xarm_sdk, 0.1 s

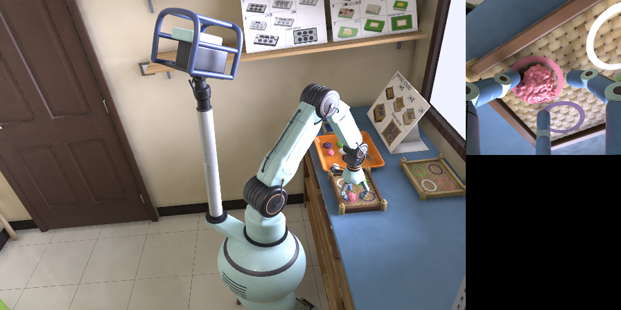R 428 -120 45, 0 -1 -100, 95 -33 1, 60, tips 0 -38 147, 33 19 146, -32 19 147. Base. Camera -710 -619 1181, 55 60 -58, 66 -74 -14
arm.set_servo_cartesian([428.0, -120.0, 45.2, 179.6, 0.3, 71.0])
arm.set_gripper_position(358)
arm.move_thumb(0.0, -38.2, 146.7)
arm.move_index(32.8, 19.0, 146.3)
arm.move_middle(-32.4, 18.9, 146.6)
base.move(0.0, 0.0, 0.0)

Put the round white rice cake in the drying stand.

arm.set_servo_cartesian([433.7, -116.5, 70.2, 179.7, 0.3, 71.0])
arm.set_gripper_position(362)
arm.move_thumb(0.0, -38.2, 146.3)
arm.move_index(33.1, 19.4, 146.2)
arm.move_middle(-33.1, 19.0, 146.5)
base.move(-0.1, 0.0, 0.0)
